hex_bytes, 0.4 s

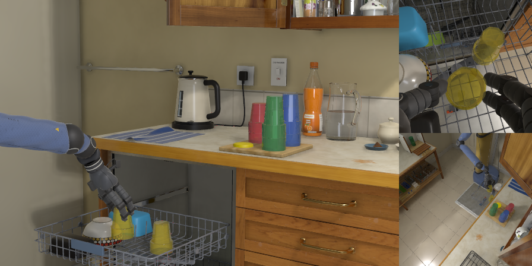R -259 545 2016, 39 87 31, 63 -1 -78, 50, tips 0 -37 176, 15 36 178, -15 36 178. Base. Camera 694, 0 14 99, 100 -1 0

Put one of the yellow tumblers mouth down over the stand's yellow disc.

B0696B4D887982773DC44800800800800800800800800800800800800
